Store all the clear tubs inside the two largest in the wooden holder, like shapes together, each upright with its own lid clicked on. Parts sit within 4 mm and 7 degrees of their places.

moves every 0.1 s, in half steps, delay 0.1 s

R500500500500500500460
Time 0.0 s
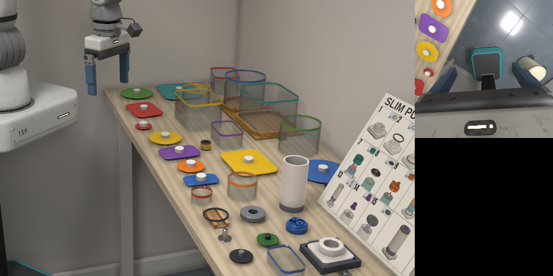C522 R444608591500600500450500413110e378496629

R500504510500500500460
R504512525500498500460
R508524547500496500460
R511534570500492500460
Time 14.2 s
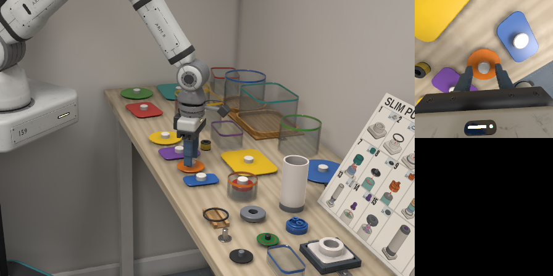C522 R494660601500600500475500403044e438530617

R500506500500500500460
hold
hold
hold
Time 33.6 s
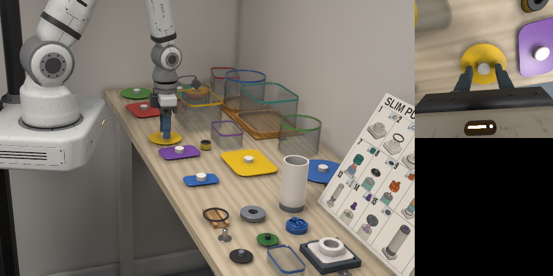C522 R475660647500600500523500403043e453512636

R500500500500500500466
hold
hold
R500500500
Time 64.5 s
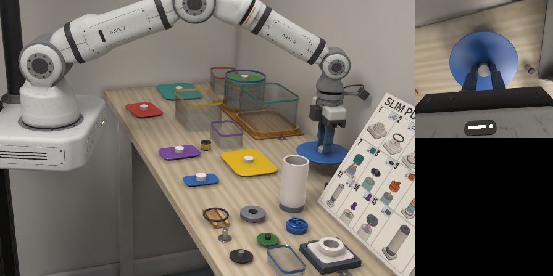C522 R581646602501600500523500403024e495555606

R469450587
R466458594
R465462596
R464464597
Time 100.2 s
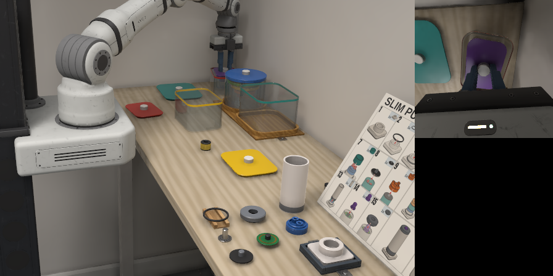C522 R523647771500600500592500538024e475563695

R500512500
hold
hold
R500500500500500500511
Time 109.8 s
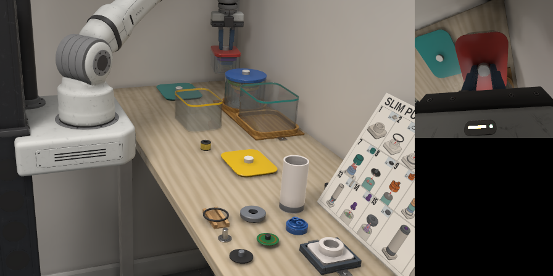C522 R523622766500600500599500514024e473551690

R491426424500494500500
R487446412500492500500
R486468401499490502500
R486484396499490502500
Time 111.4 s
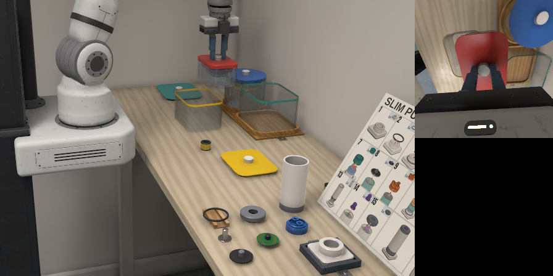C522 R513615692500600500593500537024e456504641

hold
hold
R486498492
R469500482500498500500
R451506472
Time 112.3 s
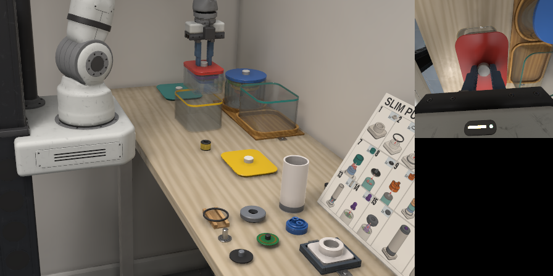C522 R501619685500600501593500538024e449501636

R495550496
R498548499
R500548500
R502548501
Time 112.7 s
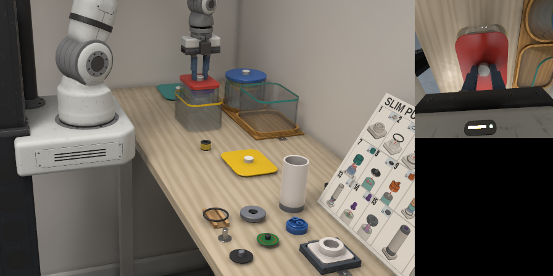C522 R499630684500600500593500538024e454503641

R500548500
R498544499
R500536500
R500526500
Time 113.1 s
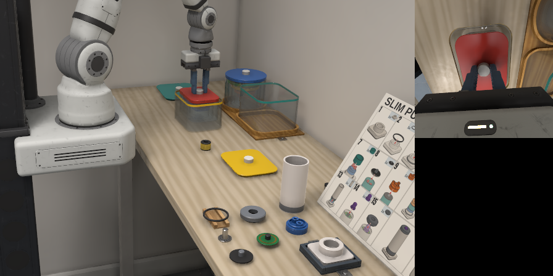C522 R499640684500600500593500538024e460507647

R500520500
R500512500
hold
hold
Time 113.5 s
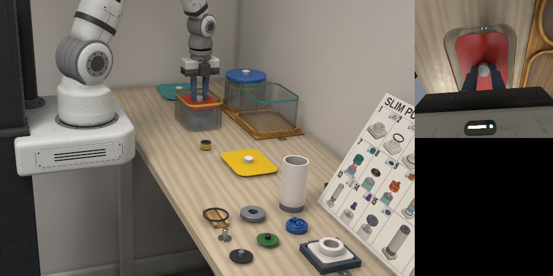C522 R499645684500600500593500538024e462509649

R500502500500500500510
R500500500
hold
hold
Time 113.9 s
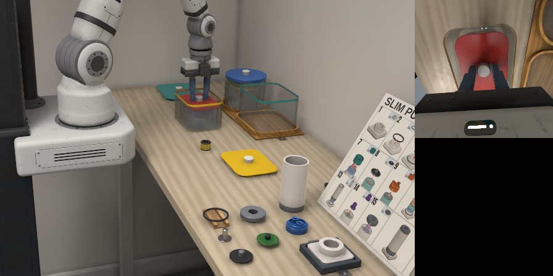C522 R499645684500600500593500538034e462509649

hold
hold
R501480498
R502460494
R508452479500504500500
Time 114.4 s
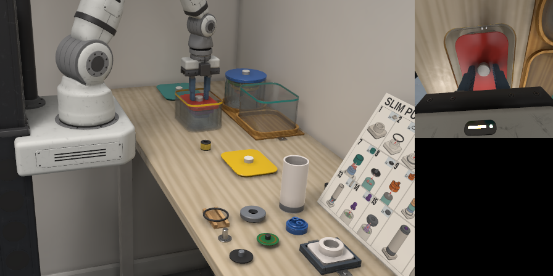C522 R499643684500600500593500538034e461508648

R518456461500508500500
R531476436500514500500
R542498415500518500500
R546512402499520502500
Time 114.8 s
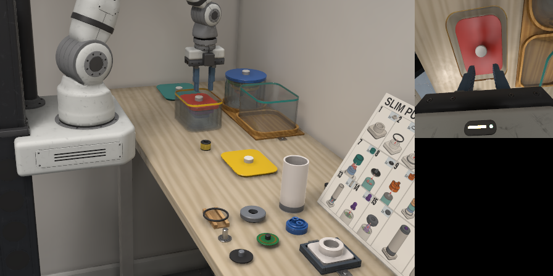C522 R503635676500600501595500532034e458504640

R548514399497522500509
R548516399498522499500
R548520399498522499500
R548520399498522499500
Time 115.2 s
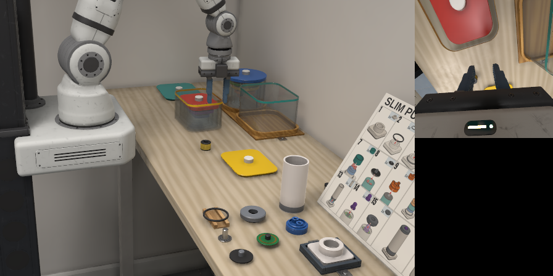C522 R513638654500600501599500517039e464504632

R548520399498522499500
R548520399498522499500
R548520399498520499500
R548520399498520499500
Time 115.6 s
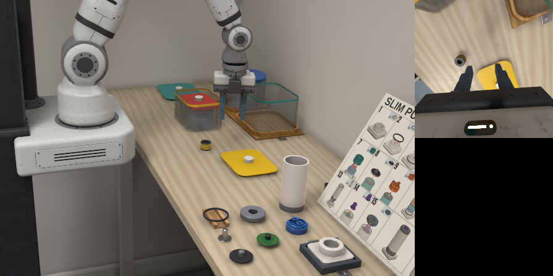C522 R525642630500600501600500498043e474508621

R546524405498520499500
R536536423498516499500
R527546446498512499500
R514548473
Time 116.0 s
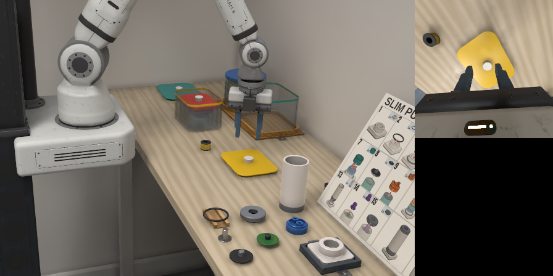C522 R533648613500600501599500486043e481512614

R504540491500502500500
R500524497
hold
R500500500
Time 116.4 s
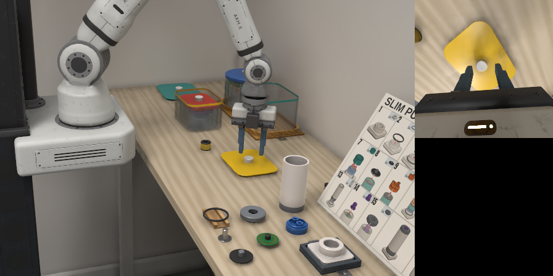C522 R535656609500600501599500483043e488517612

hold
R499500502
R494508501
R489518502
R492524501
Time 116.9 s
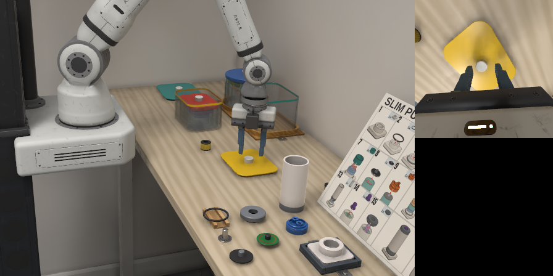C522 R534657610500600500599500483043e489517612

R497522500499500502460
R500512500500500500460
R500506500500500500460
R498502499500500500464
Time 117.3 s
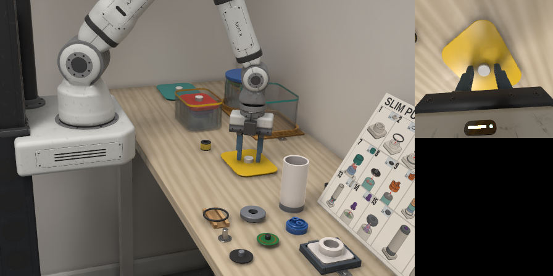C522 R533661610500600500599500483036e492520612

R500500500
hold
hold
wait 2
R500480500
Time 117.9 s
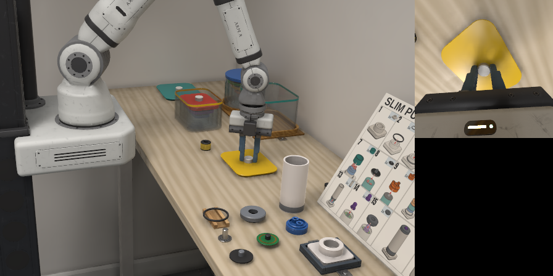C522 R533661610500600500599500483024e492520612

R500458500
R498434506
R494422518
R487428542
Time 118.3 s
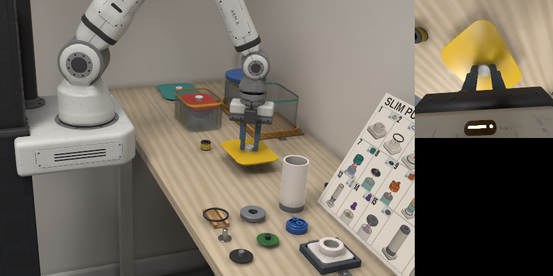C522 R533649611500600500599500483024e482512613

R478444568
R473460589
R470470599500498500500
R469474601
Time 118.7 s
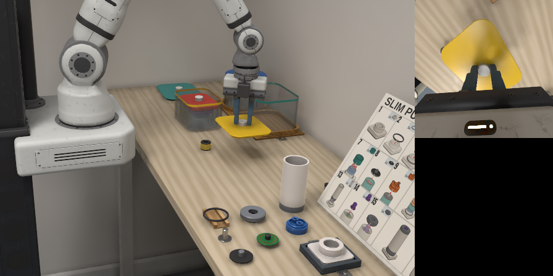C522 R528640626500600500599500483024e474508619

R468476603
R466476604502498501500
R468480605
R468484605
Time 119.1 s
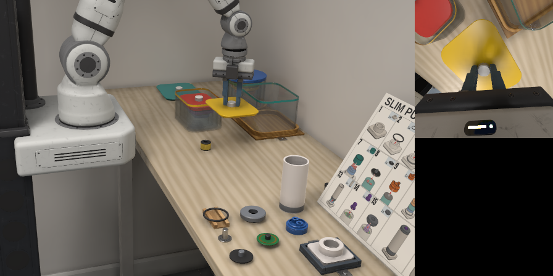C522 R521634649500600499599500485024e466505628

R468486605502498501500
R469488601
R472492593
R478494571
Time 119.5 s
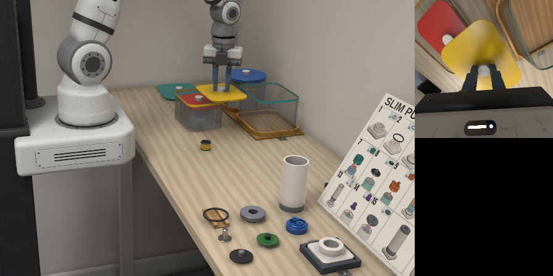C522 R515631671500600499599500486024e462505636

R486496547
R494496523
R497498508500498500500
R499500502
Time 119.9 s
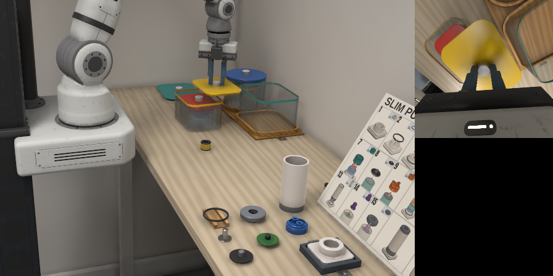C522 R512631679500600500599500486024e461505641

hold
R497500500
R484502505
R465504511
R447510518
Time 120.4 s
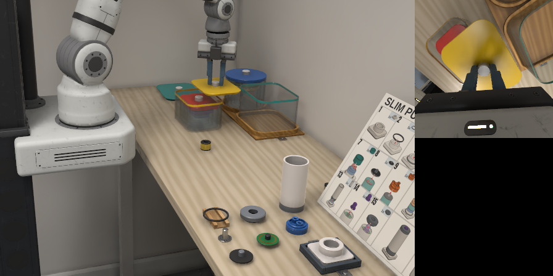C522 R511631680500600500599500487024e460505641

R440516521
R455528517
R477538508
R493536503
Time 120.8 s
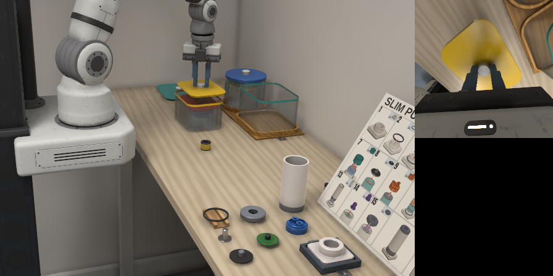C522 R500635684500600500599500487024e457505644

R497528500
R500520500
R500520500
R500520500
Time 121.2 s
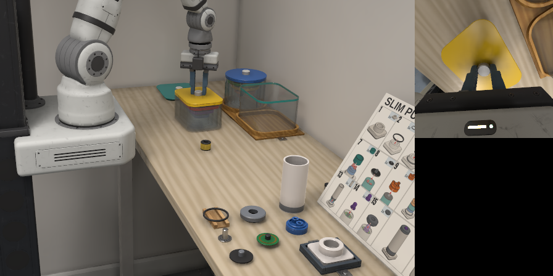C522 R499640684500600500599500487024e460507647

R500520500500500500500
hold
hold
R500504500
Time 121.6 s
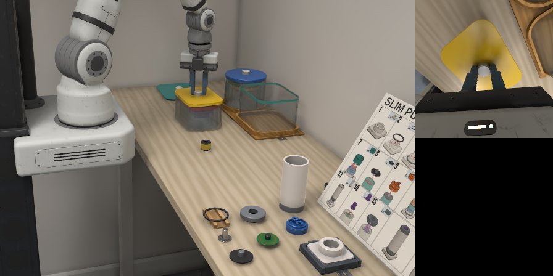C522 R499641684500600500599500486024e460507647

R500486500
R500454500
R500424500
R506408499
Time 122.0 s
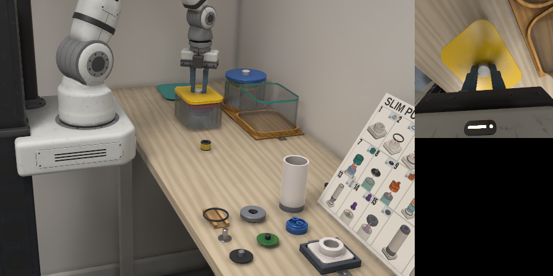C522 R499637684500600500599500486024e457505645

R513404499500502500500
R523402499500504500500
R528406498500504500500
R530416500500504500500
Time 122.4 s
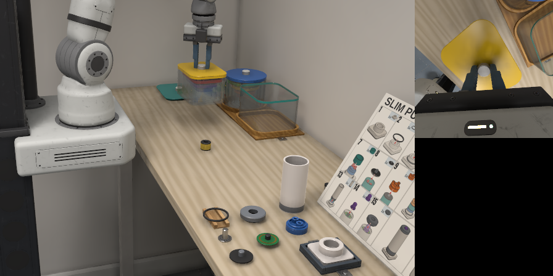C522 R501617684500600500599500485024e448500635

R527428500501504498500
R523444499
R513462499
R507482500
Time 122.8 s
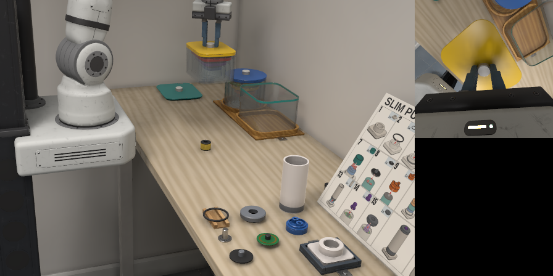C522 R507601684500600500598500483024e445499631

hold
hold
hold
R517498500
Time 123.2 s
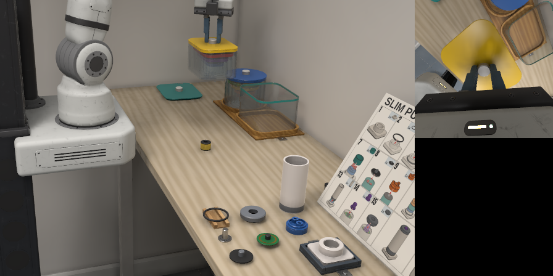C522 R508599684500600500598500483024e445499631

R541502498
R570506496
R590506496
R602508495
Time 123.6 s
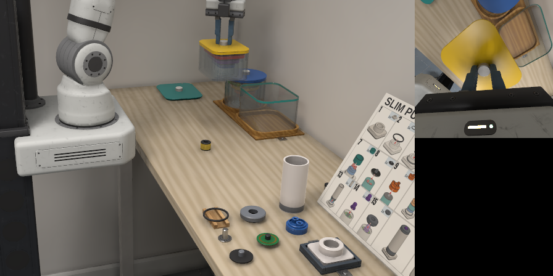C522 R522601683500600500599500483024e454502635

R606510493
R605510495
R600512496
R580524496
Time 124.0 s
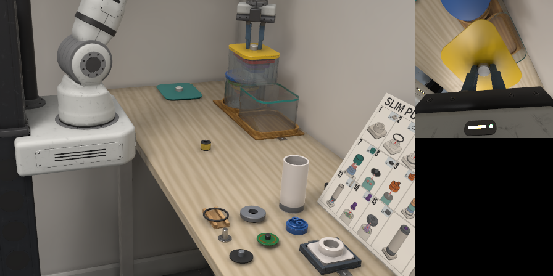C522 R542603682500600500599500483024e466507639

R557536497
R531544498
R510548500
R500550500
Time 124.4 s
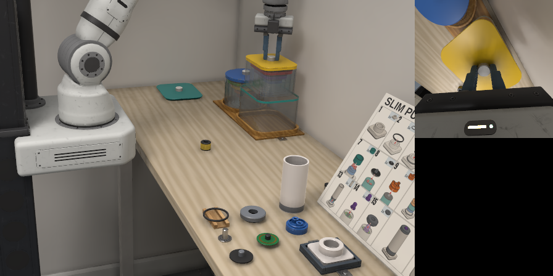C522 R553612682500600500598500483024e478514642

R498550499
R498552499
R500550500
R497550500
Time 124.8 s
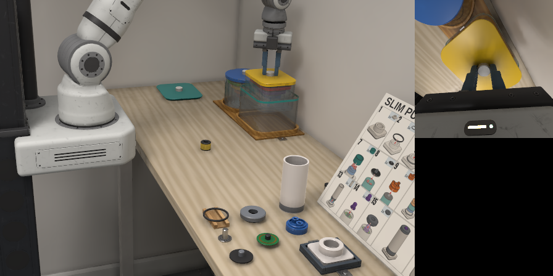C522 R553625682500600500598500483024e483519645

R497550500
R498544499
R500538500
R498530499
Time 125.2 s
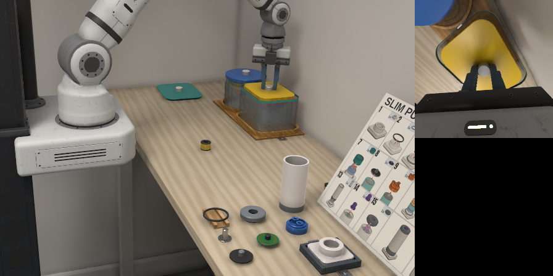C522 R553634682500600500599500483024e485522646

R498522499
R500510500
hold
hold
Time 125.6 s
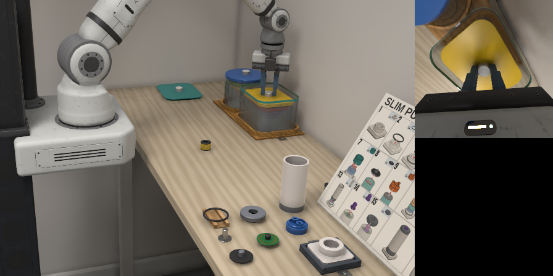C522 R553638682500600500599500483024e487524648

R500502500500500500510
R500500500
hold
hold
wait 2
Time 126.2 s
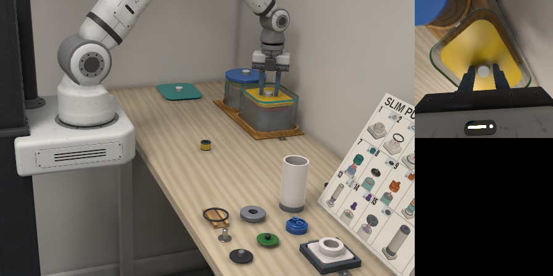C522 R553638682500600500599500483034e487524648

hold
R497480500
R495460504
R483448517500502500500
R468450534500504500500
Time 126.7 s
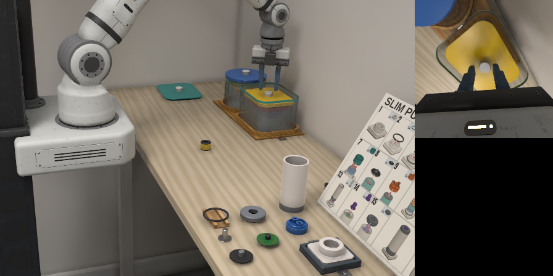C522 R552633682500600500598500483034e486522647

R448466554500506500500
R434482571499508502500
R425492579499510502500
R423498582500510500510
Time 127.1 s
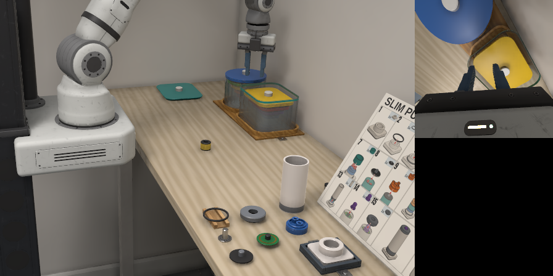C522 R540626695500600500597500477034e478518650

R422498580500508500500
R424498581500508500500
R423500582502508501500
R423500582502508501500
